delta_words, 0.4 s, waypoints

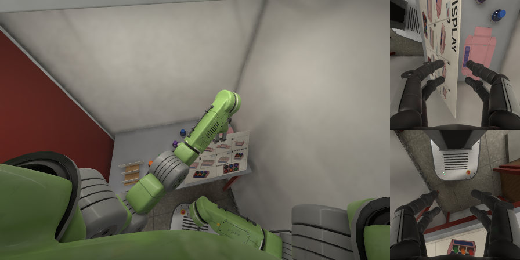R 25 807 26, 0 100 0, -99 0 14, 60, tips 18 -38 147, 18 37 147, -18 37 147, -18 -38 147. L 111 583 369, -2 100 8, -21 -8 97, 40, tips 18 28 147, 18 -28 147, -18 -28 147, -18 29 147. Base. Camera 883, 0 82 57, 100 0 0

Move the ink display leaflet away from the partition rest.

R left 1 near 1 tipaway 0 open 1t500500500i500500500m500500500r500500500 L near 1 tipaway 0 close 8t500496499i500505499m500505499r500495499 B500499500
